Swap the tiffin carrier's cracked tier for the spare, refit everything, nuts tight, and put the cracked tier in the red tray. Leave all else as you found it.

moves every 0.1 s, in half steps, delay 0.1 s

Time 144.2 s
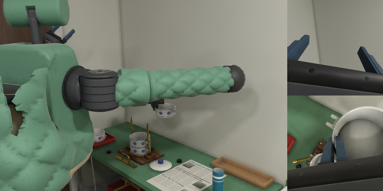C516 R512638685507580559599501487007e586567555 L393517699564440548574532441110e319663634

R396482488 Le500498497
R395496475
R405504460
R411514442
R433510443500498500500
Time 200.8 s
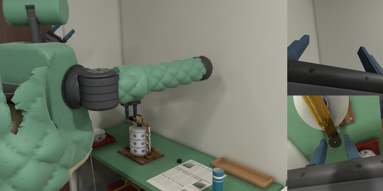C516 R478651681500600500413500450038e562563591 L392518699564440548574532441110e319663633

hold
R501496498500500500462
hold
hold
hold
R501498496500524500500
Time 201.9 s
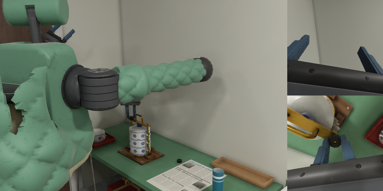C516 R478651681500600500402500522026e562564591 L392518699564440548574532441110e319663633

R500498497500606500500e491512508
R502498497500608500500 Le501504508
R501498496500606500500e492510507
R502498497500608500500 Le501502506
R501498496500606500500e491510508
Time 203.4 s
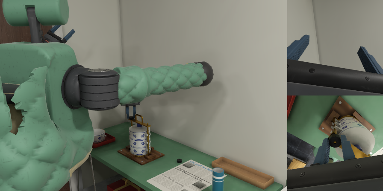C516 R478651681500600500599500489026e563569590 L392518699564440548574532441110e319663633

R501498496500606500500
R501498496500606500500e492514507
R501498496500606500500 Le501502508
R501498496500608500500e492514507
R501498496500610500500 Le501500506
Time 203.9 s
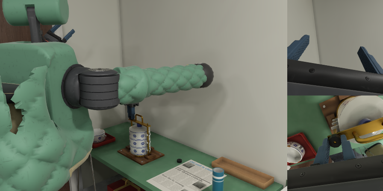C516 R478651681500600500545500411026e563570590 L392518699564440548574532441110e319663633

R501498496500606500500
R501498496500608500500e492516507
R501498496500584500500
R500498497500538500500
R500498497500510500500
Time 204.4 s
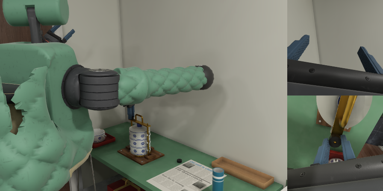C516 R478651681500600500460500408026e563572589 L392518699564440548574532441110e319663634

hold
hold
R501498496500500500512
hold
hold
hold
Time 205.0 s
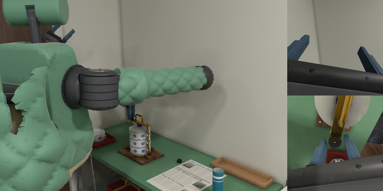C516 R478651681500600500459500409038e563573589 L392518699564440548574532441110e319663633

R501496498502474501500
R501496498502432501500
R500496497500404500500e493492510
R500496497500394500500
R501496498500394500500
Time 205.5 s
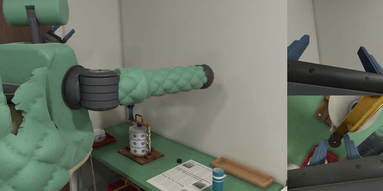C516 R478651681500600500511500401038e563571590 L392518699564440548574532441110e319663634

R502498497500396500500
R501498496500394500500
R501496496500394500500e490496510
R501496496500394500500 Le495496496
R501496496502394501500
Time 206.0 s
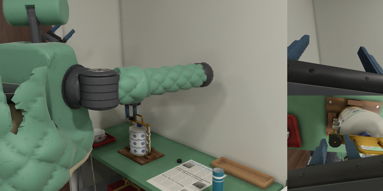C516 R478651681500600499590500457038e563569590 L392517699564440548574532441110e319663633

R501500496502394501500e494498508
R503494500501394498500 Le500498503
R501498498501392498500
R500496497500394500500
R501500496500394500500
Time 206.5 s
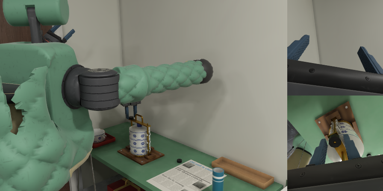C516 R478651681500600500585500553038e562566591 L392518699564440548574532441110e319663634

R502496497500394500500
R501496496500394500500
R500498497500392500500
R501498498500394500500
R501496498500396500500e490500510
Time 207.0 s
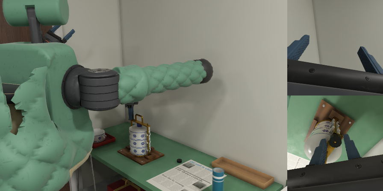C516 R478651681501600500500500600038e562566591 L392517699564440548574532441110e319663634

R501496496500394500500 Le499498502
R501496496500392500500e491500508
R501500496500392500500 Le502504507
R500494500500394500500e494494508
R501502496500394500500 Le504506508
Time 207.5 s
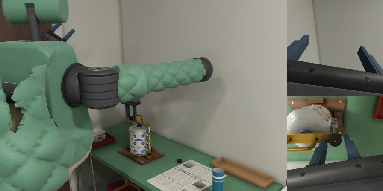C516 R478651681500600500415500553038e562564591 L392518699564440547574532441110e318662633

R500490500500396500500
R500496497500396500500
R499502494500392500500
R502494497500416500500
R502496497500460500500
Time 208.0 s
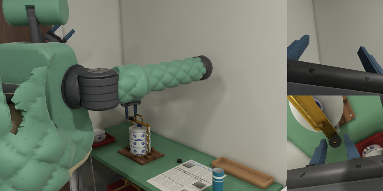C516 R478651681500600500409500459038e562562591 L392517699564440548574532441110e319663633

hold
R500498497
hold
hold
R501498496500500500462
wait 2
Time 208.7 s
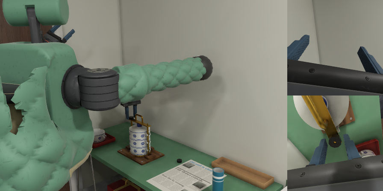C516 R478651681500600500413500450038e562562591 L392517699564440548574532441110e319663633

R501496498
R501496498500508500500
R501496498500544500500
R501496498500582500500
R501496498500598500500
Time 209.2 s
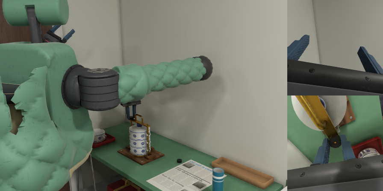C516 R478651681500600500407500463026e562563591 L392517699564440548574532441110e319663633

R501496498500604500500
R501496498500602500500e491510508
R501496498500604500500 Le499500502
R502496497500602500500e491510508
R502496497500602500500 Le502504507
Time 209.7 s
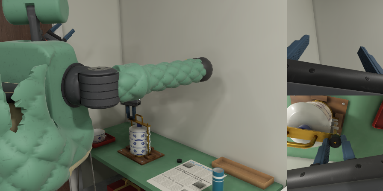C516 R478651681500600500416500554026e562564591 L392517699564440547574532441110e319662633

R502496497500602500500e491508508
R502496497500602500500 Le504506508
R502496497500600500500e491510508
R502496497500602500500 Le501504508
R502496497500600500500e491508508
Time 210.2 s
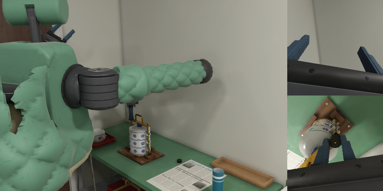C516 R478651681500600500497500600026e562566591 L392518699564440548574532441110e319663632

R504496495500602500500 Le502504507
R501496496500602500500e491510508
R504496495498602499500 Le502504507
R501496496498604499500e490510510
R502496494498600499500
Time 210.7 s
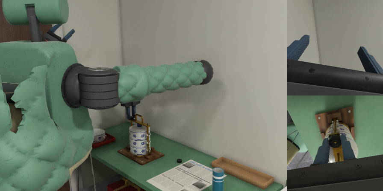C516 R478651681500600500581500559026e562567590 L392517699564440547574532441110e319662633

R501496496500602500500
R502496494500602500500e491512508
R502496494499604502500 Le501502506
R501496496499602502500
R501496496499602502500e491514508
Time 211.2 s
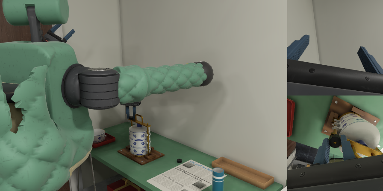C516 R478651681500600500595500467026e563569590 L392517699564440548574532441110e319663633

R501496496500598500500
R501496496500562500500
hold
R501496496500508500500
hold
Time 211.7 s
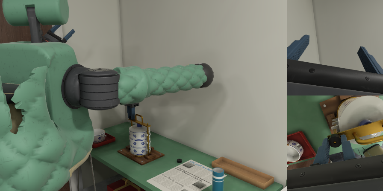C516 R478651681500600500557500418026e563570590 L392517699564440548574532441110e319663633

hold
R502496497500502500512
hold
hold
hold
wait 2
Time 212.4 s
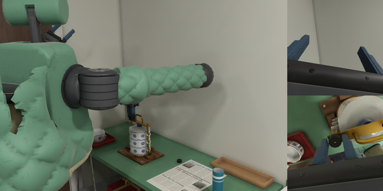C516 R478651681500600500556500417039e563570590 L392517699564440548574532441110e319663633

R500494497
R500476497
R501458498
R509456505500496500500
R522466514500490500500
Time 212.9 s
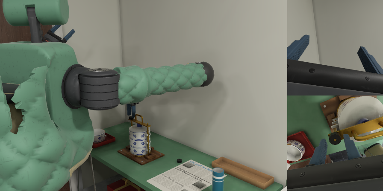C516 R478647681500600500556500417038e563568589 L392518699564440548574532441110e319663633

R541492532500480500500
R556520548500472500500
R566538556500466500500e483524515
R569540558500464500500e481522518 Le500500503
R568540550502466501500
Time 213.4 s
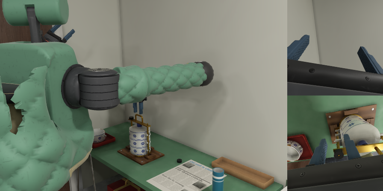C516 R490648692500600499572500430038e563569590 L393517699564440548574532441110e319662633

R566540538503466500500
R564534522501464498500
R561536506501464498500
R557536488503464500500
R556536470503464500500
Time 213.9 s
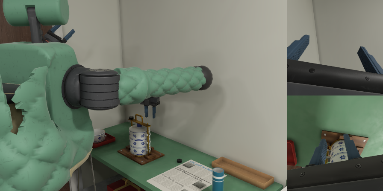C516 R508659701500600499591500458038e562574590 L392517699564440548574532441110e319663633

R551534453500466500500
R548532438500466500500
R543532424500464500500
R543534412500464500500
R541532408500464500500e539512439
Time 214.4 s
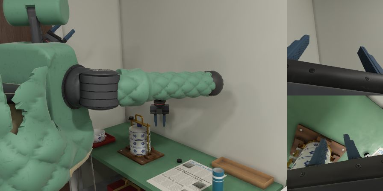C516 R522669688500600500600500491038e572577577 L392517699564440548574532441110e319663633

R542530409500464500500e538506438
R541532408500464500500e535506438
R542534406500464500500
R542532409500466500500
R545534406499464502500
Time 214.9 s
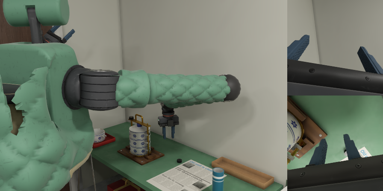C516 R533679664500600500597500525038e585578557 L392517699564440547574532441110e319663633

R538532411499464502500
R536530417500468500500
R528522434500476500500
R519514456500484500500
R509506479e500498500
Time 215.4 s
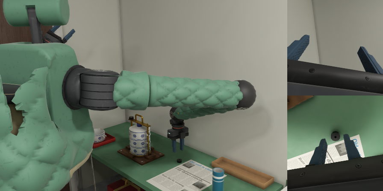C516 R543688641500600500585500553038e592580537 L393517699564440547574532441110e319663634

R502500494500498500500e497498510
hold
hold
hold
hold
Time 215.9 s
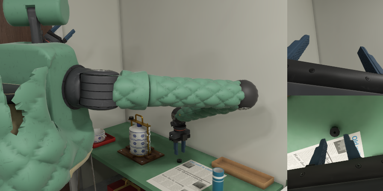C516 R545689639500600500583500556038e593579534 L393517699564440548574532441110e319663633

R497496498
R496496499
hold
hold
hold
R498514499
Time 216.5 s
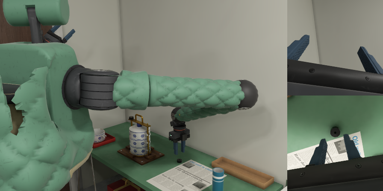C516 R544689639500600500583500556038e593579535 L393517699564440548574532441110e319663633

R498534499
R498544499
R498540499
R498534499
R500524497
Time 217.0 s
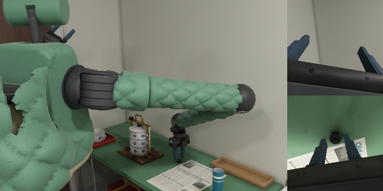C516 R544698639500600500583500556038e591583537 L393517699564440548574532441110e319663633

R500512497
hold
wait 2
R498496499500500500462
hold
hold
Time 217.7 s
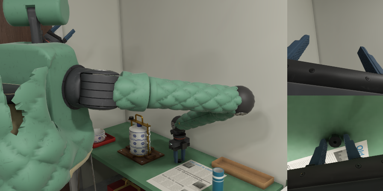C516 R544701639500600500583500556038e591585537 L393517699564440548574532441110e319663633

R500498497
hold
hold
R498486499
R498464499500498500500
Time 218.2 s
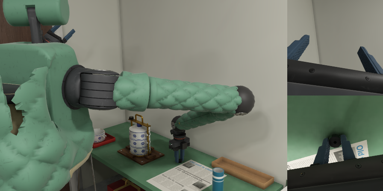C516 R544701639500600500583500556026e591585537 L393517699564440548574532441110e319663633

R492442501500492500500e502474507
R480428503500480500500
R471424508498470499500
R465436509498466499500
R461444511500464500500
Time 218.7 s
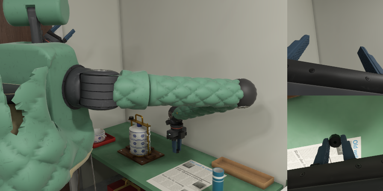C516 R540685640500600500572500570026e592578537 L393517699564440547574532441110e319663633

R464450510500462500500
R464448510499462502500
R463448509499462502500e492478530
R463448509500462500500e491476531
R463448509500464500500e490478533
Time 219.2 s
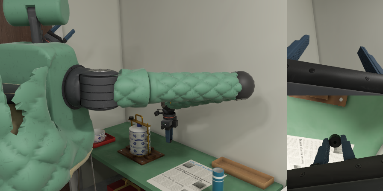C516 R530671643500600500543500590026e591571542 L393517699564440548574532441110e319663633

R464446510500464500500e489476534
R464450510500462500500
R463448512500462500500
R465450509500464500500
R465446509500462500500
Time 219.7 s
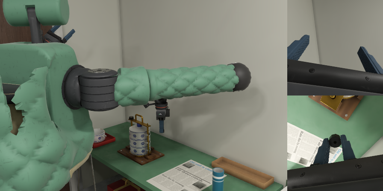C516 R520658647500600500508500600026e590564548 L393517699564440548574532441110e319663633

R464448508500462500500
R463448509500462500500
R464448510500464500500
R465450509499464502500
R465450509499462502500e484476533
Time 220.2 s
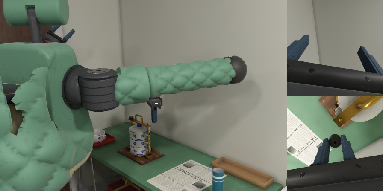C516 R510644650500600500473500596026e587558554 L393517699564440548574532441110e319663633

R465452509500464500500 Le502496501
R467458507500466500500e484484531
R475484503500474500500e485496526
R486500505500484500500 Le501496506
R494518498500492500500
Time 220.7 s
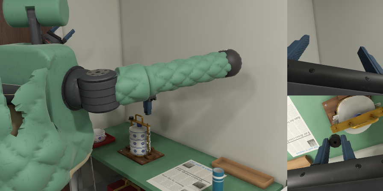C516 R502636653500600500446500584026e584552560 L392518699564440547574532441110e320663634

hold
hold
hold
R501498498
hold
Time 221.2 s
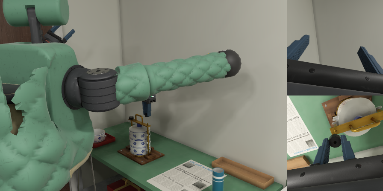C516 R502638653500600500444500583026e583553561 L392517699564440548574532441110e319663633

hold
R501500498
R502500497
hold
hold
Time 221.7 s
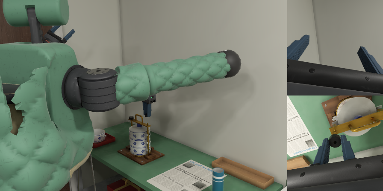C516 R502638653500600500444500583026e583553561 L392517699564440548574532441110e319663633

hold
R500514497
R500532497
R500540497
R500536497
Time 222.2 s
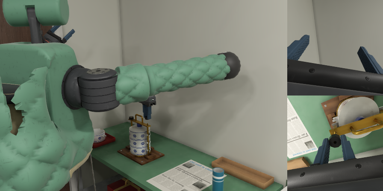C516 R502643653500600499444500583026e583555561 L392517699564440548574532441110e319663633

R501528496
R501520496
R502514497
R500512497
R500506497
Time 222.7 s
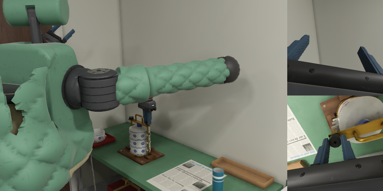C516 R502650653500600500444500583026e583559562 L392517699564440548574532441110e319663633

hold
hold
R501502498500546500500
R501502498500592500500
R501502498502608501500e499512504
R501502498500610500500 Le502498501
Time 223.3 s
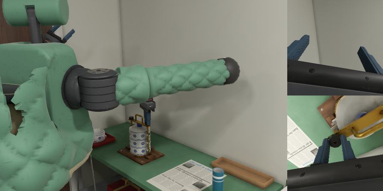C516 R502650653500600500475500597026e583561562 L392517699564440548574532441110e319663633

R501502498500610500500
R500502497500612500500
R502502497500610500500
R502502497500612500500
R501502496500612500500e496520505
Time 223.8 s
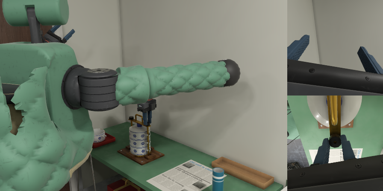C516 R502650653499600500570500571026e583563561 L392518699564440548574532441110e319663633

R500502497500610500500
R500502497500610500500e495516506
R500502497500610500500 Le502500504
R501502496500608500500e496516505
R501502496500608500500 Le505504509
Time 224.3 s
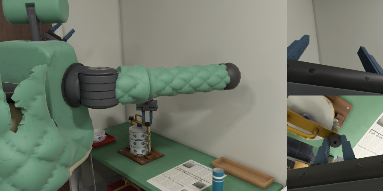C516 R502650653500600500597500474026e584567560 L393517699564440547574532441110e318662633

R500502497500612500500e495516506
R501502496500612500500 Le505502506
R500502497500610500500e495516506
R501502496500610500500 Le504502505
R500502497500610500500e496516505
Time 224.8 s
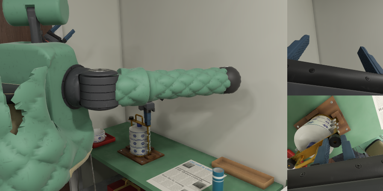C516 R502650653500600500527500404026e584570560 L392518699564440548574532441110e318663633

R500502497500602500500
R500502497500564500500
R500502497500524500500
hold
hold
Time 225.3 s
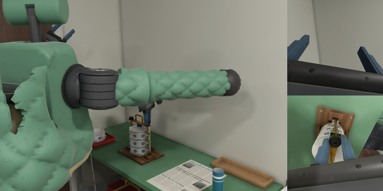C516 R502650653501600500458500409026e584572559 L393517699564440548574532441110e318662633

R500502497500498500512
hold
hold
hold
R500498497500492500500
R501496496500456500500e497494508
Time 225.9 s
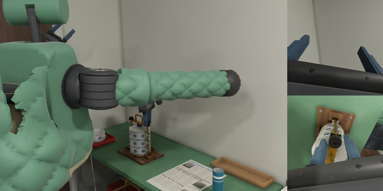C516 R502651653501600500458500409038e584573559 L393518699564440548574532441110e318663633

R501494496500416500500
R500496497502396501500e497490508
R500498497502392501500 Le505502506
R501496498500396500500
R501498498500394500500e496488512
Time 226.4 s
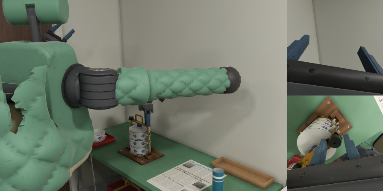C516 R502651653500600501530501405038e584569560 L392517699564440547574532441110e319663633

R501496498500394500500 Le500498503
R500496497500392500500
R498496496500394500500
R499502494500396500500
R502496497502392501500
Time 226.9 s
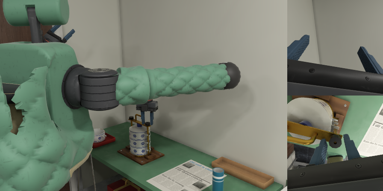C516 R502651653500600500597500474038e584565561 L392518699564440548574532441110e319663633

R501496498502394501500
R500498497500394500500e494494511
R500498497500394500500 Le503500502
R500496497500392500500e494494511
R501498496500396500500 Le504502508
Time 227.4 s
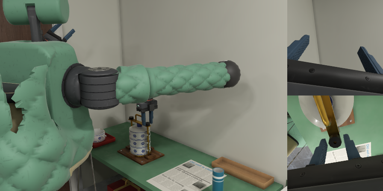C516 R502651653500600500572500569038e583564561 L393517699564440547574532441110e319662633

R501494498502394501500e494490511
R501502496500394500500
R500492500500394500500
R501498496500392500500e495496514
R501498496502394501500
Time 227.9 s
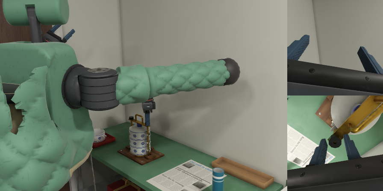C516 R502651653500600499480500598038e583561562 L392517699564440548574532441110e318663633

R500496497500396500500
R501496498500392500500e494496511
R501498498500394500500
R501498496500394500500
R501498496500392500500e494494511
